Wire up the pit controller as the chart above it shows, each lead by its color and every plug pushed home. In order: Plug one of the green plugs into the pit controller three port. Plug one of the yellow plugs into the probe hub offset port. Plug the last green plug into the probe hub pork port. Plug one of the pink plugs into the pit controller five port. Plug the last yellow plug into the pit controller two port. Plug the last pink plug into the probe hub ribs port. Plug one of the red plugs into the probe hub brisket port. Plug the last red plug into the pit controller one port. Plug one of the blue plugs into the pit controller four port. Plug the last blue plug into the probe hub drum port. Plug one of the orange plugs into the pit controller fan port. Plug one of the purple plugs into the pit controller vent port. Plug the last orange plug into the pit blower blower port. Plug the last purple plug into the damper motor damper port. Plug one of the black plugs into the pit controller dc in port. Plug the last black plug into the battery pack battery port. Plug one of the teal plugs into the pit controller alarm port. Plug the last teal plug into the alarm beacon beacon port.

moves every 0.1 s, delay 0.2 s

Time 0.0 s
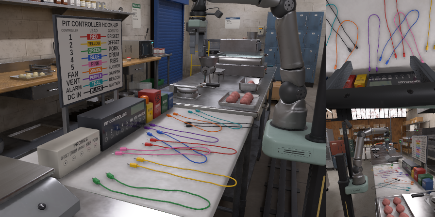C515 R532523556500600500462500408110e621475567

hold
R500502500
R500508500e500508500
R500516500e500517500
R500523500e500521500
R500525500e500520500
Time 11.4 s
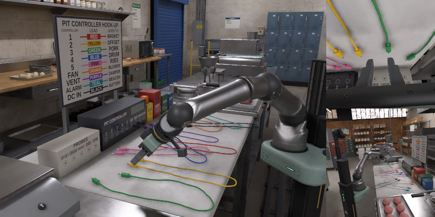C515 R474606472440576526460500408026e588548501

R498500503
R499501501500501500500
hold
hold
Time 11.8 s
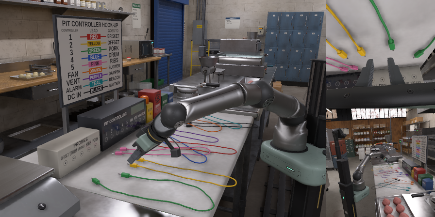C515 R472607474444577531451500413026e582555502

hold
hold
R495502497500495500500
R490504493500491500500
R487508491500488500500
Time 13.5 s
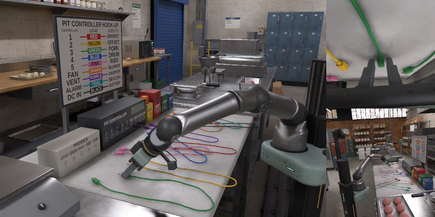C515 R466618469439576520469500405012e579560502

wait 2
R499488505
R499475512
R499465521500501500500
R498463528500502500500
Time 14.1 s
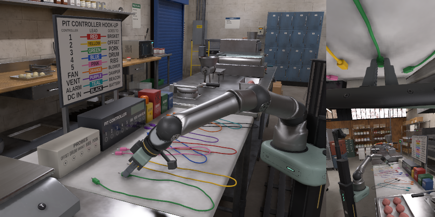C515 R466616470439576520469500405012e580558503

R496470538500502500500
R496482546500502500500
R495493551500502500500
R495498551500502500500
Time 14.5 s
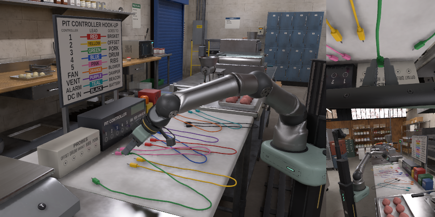C515 R465601483439576521467500406012e582546508

R495500551501503500500
R496500552
R496500552500502500500
R496500552
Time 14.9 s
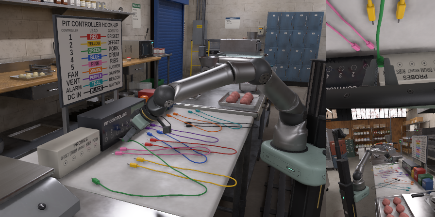C515 R462599506440576524464500407012e583536516

R495506550500502501500
R495513547
R494517536
R493517525
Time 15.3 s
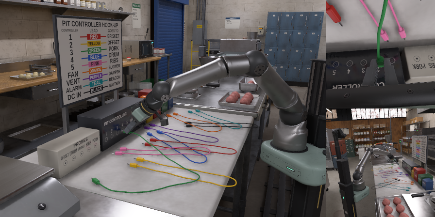C515 R461600529440576525461500408012e582530525

R490514516
R487508511
R491503505
hold
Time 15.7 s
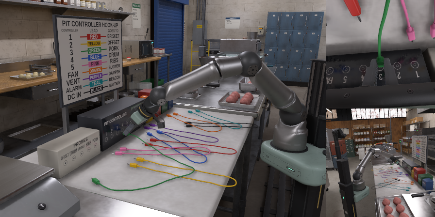C515 R457607541440576526461500408012e577532530

hold
hold
R500500501
R499500502
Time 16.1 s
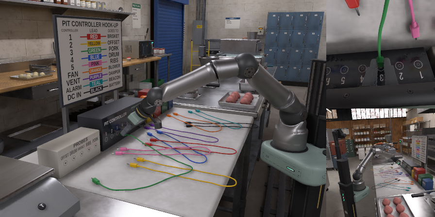C515 R455608542440575526461500408012e576533531

R498500502
R496500502
R496500502
R495500503
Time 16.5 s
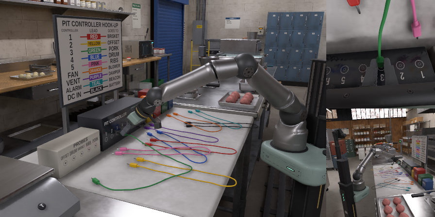C515 R454608543440575526461500408012e575534531

R495499503500500500500
R494499503
R493500503
R494500503
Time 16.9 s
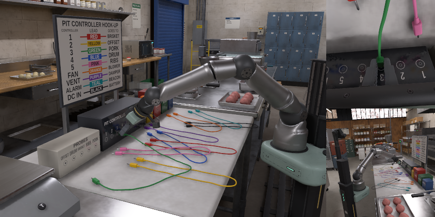C515 R453608544441576525461500408012e574535533

R493500504
R491500504
R490500504
R494500503
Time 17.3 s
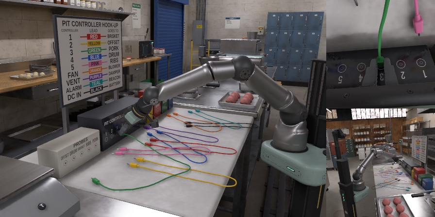C515 R452608544441577525461500408012e572536533

hold
R496500502
R498500501
R500500501
hold
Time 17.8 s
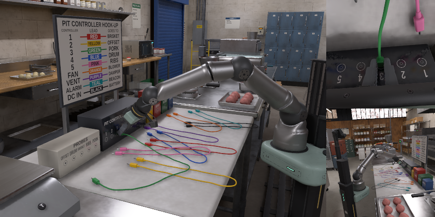C515 R451608544441577525461500408012e572537534

hold
R500500501500501500515
hold
hold
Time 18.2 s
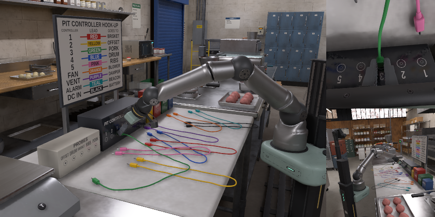C515 R451608544440576525461500408012e572536533

hold
R502498498
R507491497
R512484492
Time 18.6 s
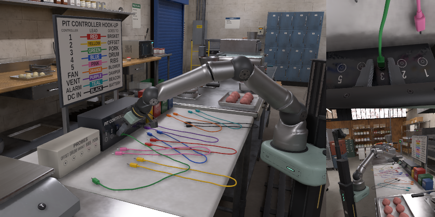C515 R451608545440576526460500408027e572536533

R516481481500498500500
R516482469501495501500
R511489458501493501500
R506498449500492500500
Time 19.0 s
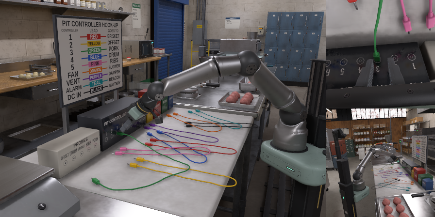C515 R457602538439576524463500407027e577531531

R503501446500491500500
R503500447500491501500
R504500447500491501500
R504500446500491501500
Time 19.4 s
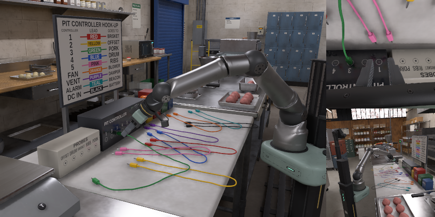C515 R459600516436575517475500403027e582530525

R504500446500491501500
R503501446500490500500
R504500446500490501500
R504501447500491501500
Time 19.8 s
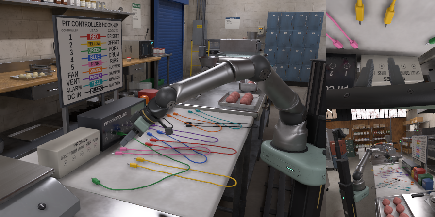C515 R461600492434574508489500401027e583534518

R505503446500491501500
R504506448500491501500
R505510448500491501500
R504513452500491501500
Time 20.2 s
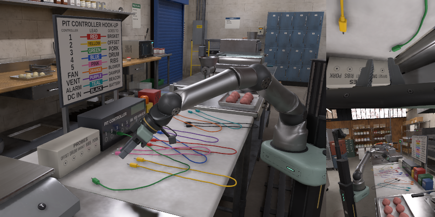C515 R463601468432574498503500400027e582541512

R504513462500493500500
R503510473499495500500
R501506487
hold
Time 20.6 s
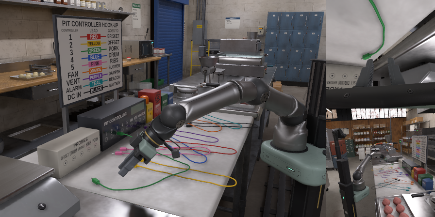C515 R465606449433573491514501401027e579553506

hold
R500500500
R500502500500500500491
R498510500
R496519500
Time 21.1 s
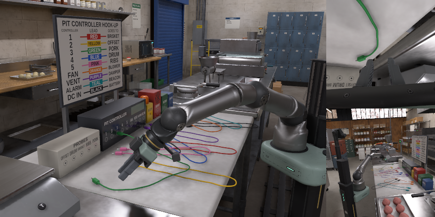C515 R465607447433573489516500401027e579556505

R494522501500499500500
R495519501
R497514501
R499508500
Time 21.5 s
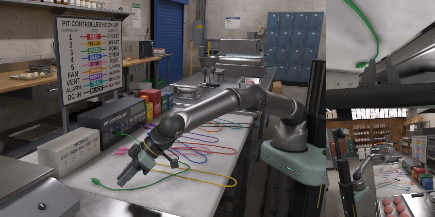C515 R464614447433573489516500401018e577560505

hold
R500502500
R500501500500500500482
hold
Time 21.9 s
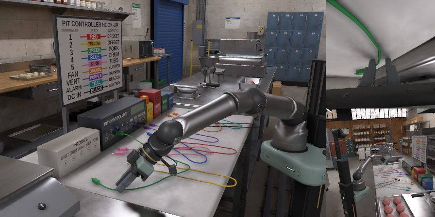C515 R463618447433573489517500401018e576562504

hold
hold
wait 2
R509499500
R519499499
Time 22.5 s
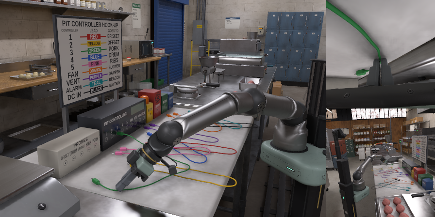C515 R463618447433573489517500401002e576562504

R525498497
R525498498
R526499498
R526499497
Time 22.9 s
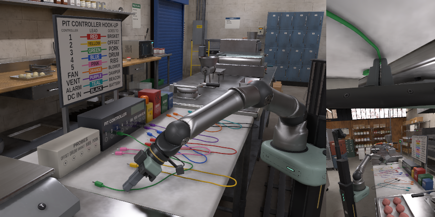C515 R469618447432573489517500401002e582554502

R526500497
R526499497
R525499498
R525500498
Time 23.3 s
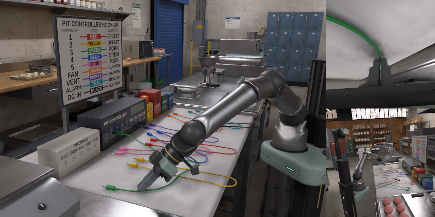C515 R481617446433573488517500401002e592545500

R526501497
R526500497
R525500497
R523500498
